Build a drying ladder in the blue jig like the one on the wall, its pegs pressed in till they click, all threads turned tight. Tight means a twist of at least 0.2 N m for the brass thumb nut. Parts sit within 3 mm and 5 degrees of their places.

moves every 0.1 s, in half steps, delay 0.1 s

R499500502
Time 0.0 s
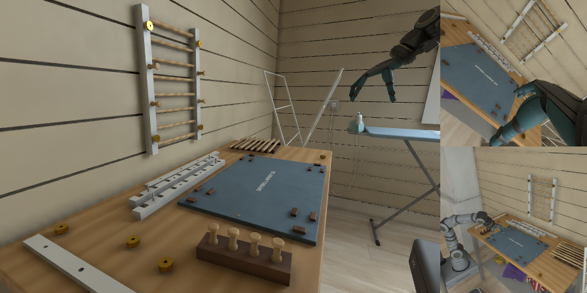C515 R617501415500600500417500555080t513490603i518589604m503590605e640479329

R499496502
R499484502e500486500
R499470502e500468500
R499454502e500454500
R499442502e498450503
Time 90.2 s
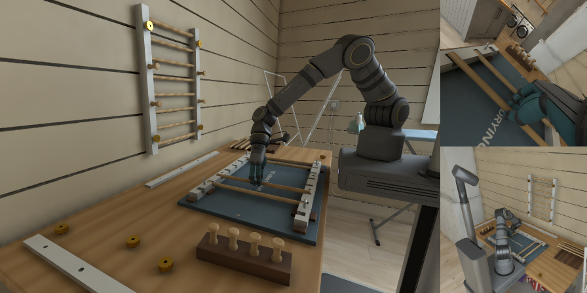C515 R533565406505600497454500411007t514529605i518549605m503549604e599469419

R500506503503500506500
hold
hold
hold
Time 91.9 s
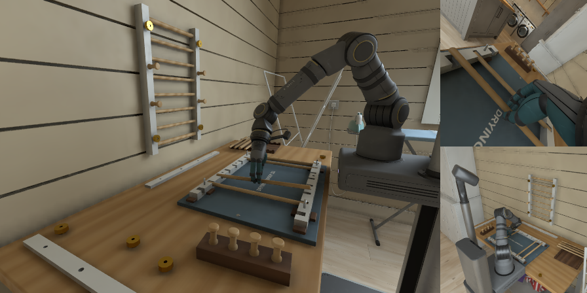C515 R533562406503600499454500411008t511529605i518550607m504550608e601467419

R497496503499500499500
Rt500496501i500504501m499501499
Rt500495501
hold
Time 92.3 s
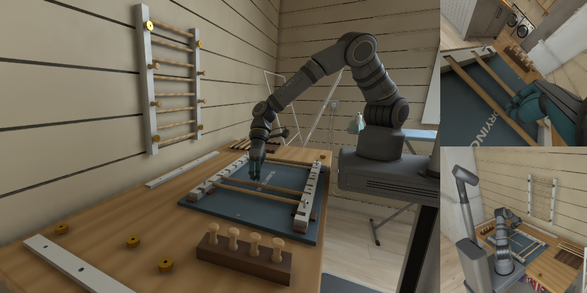C515 R532561406503600498454500411000t511536603i517544605m504547605e600467420

Rm500501500
Rt502498501i500501500
R503492514t502493501i500507500m500505500
R505484532t502493500m500506500
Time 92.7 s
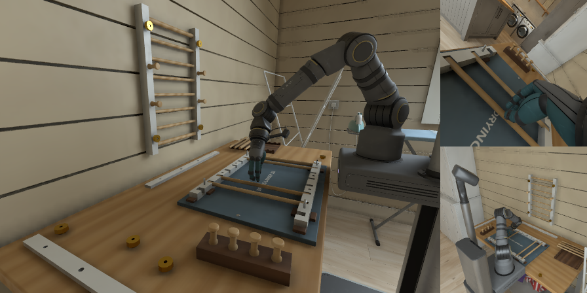C515 R532561406503600498454500411005t512531605i517548606m503549605e600467420

R510480569499506501500
R514484603499512501500
R517488628497524503500
R521492639496536504500
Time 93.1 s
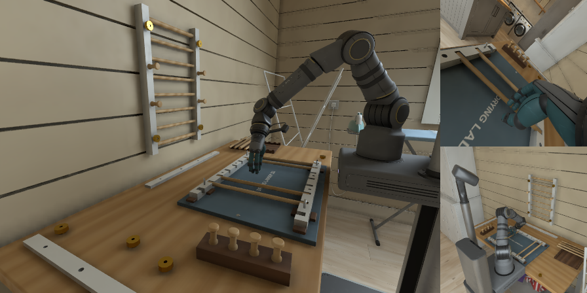C515 R534559420502600497450499413017t513524604i517554606m503554605e602465423

R522496641493544504500
R522498641495548506500
R522500641495550506500
R522500641496550507500
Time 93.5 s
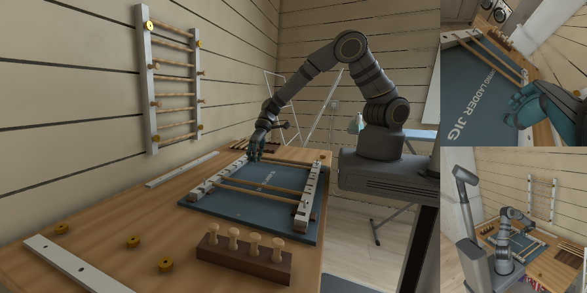C515 R537558445497600494428494431017t513524604i517554606m503555605e603462432

R522500641496550507500
R521500639499550507500e493508537
R521500639499550507500e490512537
R522500638499550507500e489516539
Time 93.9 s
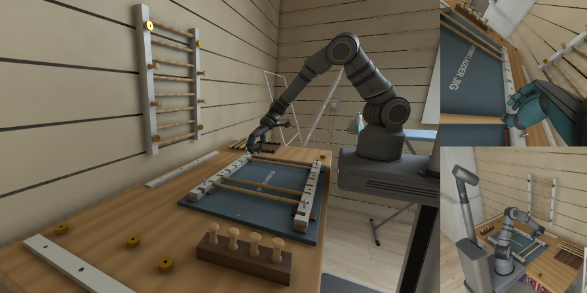C515 R541558471491599493410489457017t513524604i517554606m503555605e603463440

R522498641500550508500e490518543
R522500638500548508500
R521500639500550508500
R522500638500550508500
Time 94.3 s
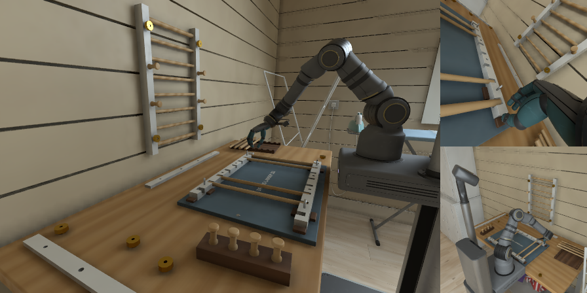C515 R545558497484599496402484487017t513524604i517554606m503555605e601466448

R522500638503550508500
R521500637503550508500
R521500637504548507500
R519502638504546507500e489542547
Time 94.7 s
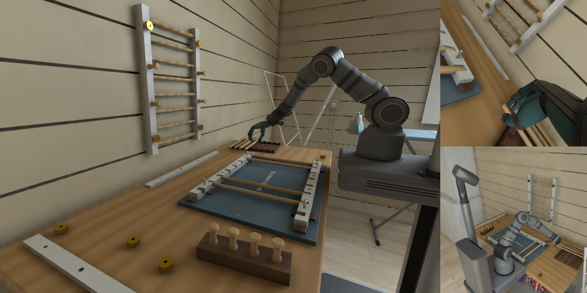C515 R548558523479598503404479519017t513524604i517554606m503555605e599471457

R519508635504538507500e489552553
R516514632503528506500
R514520608503516503500
R510526577
